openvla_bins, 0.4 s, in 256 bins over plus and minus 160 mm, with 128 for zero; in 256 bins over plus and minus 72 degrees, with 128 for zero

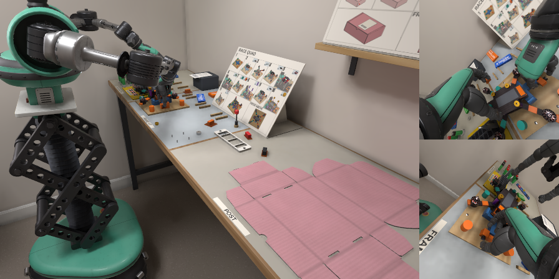R -222 -176 1301, 0 88 47, -49 -41 77, 25, tips 15 19 125, 15 74 125, 6 43 75, -10 40 66, -21 39 60. L -270 -334 1349, 4 82 57, -94 22 -25, 90, tips 15 5 125, 24 -99 125, 6 -99 126, -10 -40 66, -22 -39 59. Base. Camera 494, -1 -88 -47

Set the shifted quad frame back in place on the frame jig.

128 135 132 128 128 128 66 128 128 128 128 128 128 128 128 128 128 128 128 128 128 128 128 128 128 128 128 128 238 128 128 128 128 128 128 128 128 128 128 128 128 128 128 128 128 128 128
